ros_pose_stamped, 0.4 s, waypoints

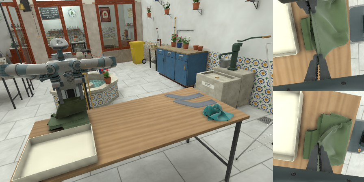R 623 -25 227, 0 0 -100, -100 0 0, 6. L 621 126 228, 0 -1 -100, -100 0 0, 6. Base. Camera 1851 146 728, -87 31 -39, 36 93 -7
right_pose: {position: {x: 0.6226, y: -0.0246, z: 0.2269}, orientation: {x: 0.706, y: -0.708, z: -0.001, w: 0.000}}
right_gripper: {position: 0.0062}
left_pose: {position: {x: 0.6214, y: 0.1257, z: 0.2283}, orientation: {x: 0.706, y: -0.708, z: 0.004, w: 0.002}}
left_gripper: {position: 0.0062}
base: {forward: 0.0000, left: 0.0000, turn_left: 0.000}

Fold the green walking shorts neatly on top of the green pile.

right_pose: {position: {x: 0.6172, y: -0.0249, z: 0.2959}, orientation: {x: 0.706, y: -0.708, z: 0.010, w: -0.011}}
right_gripper: {position: 0.0069}
left_pose: {position: {x: 0.6174, y: 0.1260, z: 0.2975}, orientation: {x: 0.706, y: -0.708, z: 0.013, w: -0.010}}
left_gripper: {position: 0.0063}
base: {forward: -0.0002, left: 0.0000, turn_left: 0.000}
